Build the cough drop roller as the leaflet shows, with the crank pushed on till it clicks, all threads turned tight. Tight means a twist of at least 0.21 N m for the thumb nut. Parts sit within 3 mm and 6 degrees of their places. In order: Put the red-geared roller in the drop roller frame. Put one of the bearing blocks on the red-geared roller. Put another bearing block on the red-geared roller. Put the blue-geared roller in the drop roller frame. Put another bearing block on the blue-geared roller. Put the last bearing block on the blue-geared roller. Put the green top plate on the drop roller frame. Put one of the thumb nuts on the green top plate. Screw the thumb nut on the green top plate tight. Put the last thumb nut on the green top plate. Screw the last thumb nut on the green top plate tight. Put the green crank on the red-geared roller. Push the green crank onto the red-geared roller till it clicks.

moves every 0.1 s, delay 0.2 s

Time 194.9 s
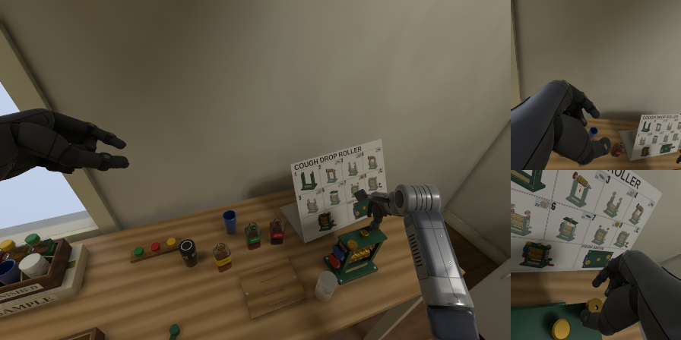C538 R586642373500600499523501597024t517518625i516572626m507543574r490540565l479539560e581621275 L449544319572557538547500412019t515477624i515430626m506456574r490460566l479461559e375575271

R519499506t498505499
R521499496t495505499
R520500487t491503499
R512500480t491498500
R501501477t493493501
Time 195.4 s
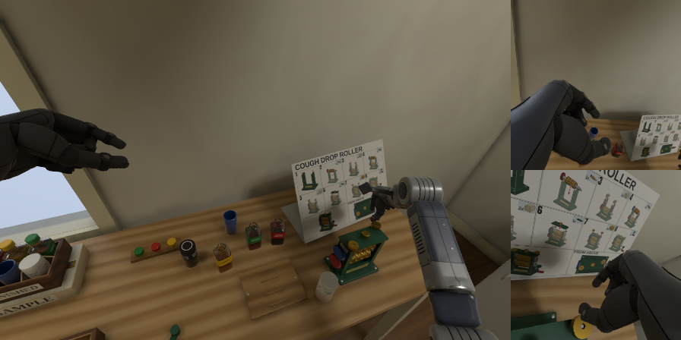C538 R593642373500600500523500597011t516532622i516572626m507543574r490540565l479539560e583619275 L448544319573557538547500412019t515477624i515430626m506456574r490460566l479461559e375575270

R489500477t496489502
R481500481t500489502
R487500490t502493501
R495500497t503499500
Rt503502500
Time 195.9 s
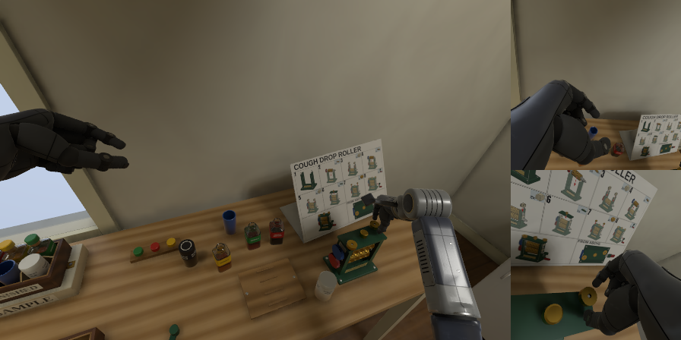C538 R589642366500600500523500597023t511520624i516572626m507543574r490540565l479539560e580624270 L448544319572557538547500412019t515477624i515430626m506456574r490460566l479461559e375575271

Rt503503500
hold
hold
R500499499500495500500
R500499499500489500500
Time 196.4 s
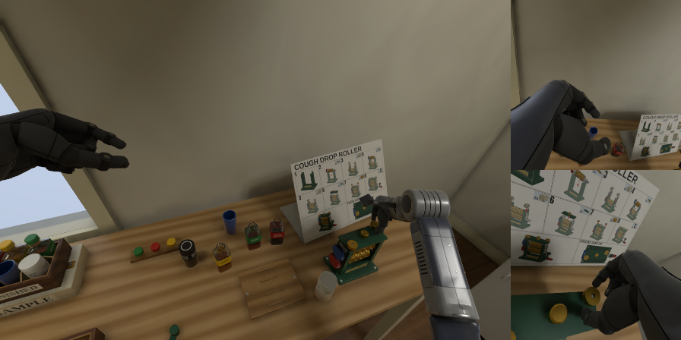C538 R588642365500600500522500598020t515522624i516572626m507543574r490540565l479539560e580624270 L448544319572557538547500412019t515477624i515430626m506456574r490460566l479461559e375575271

R501500499500481500500
R501500499500473500500e514491501
R502499499501470500500
R501499499501471501500
R500499499500482501500
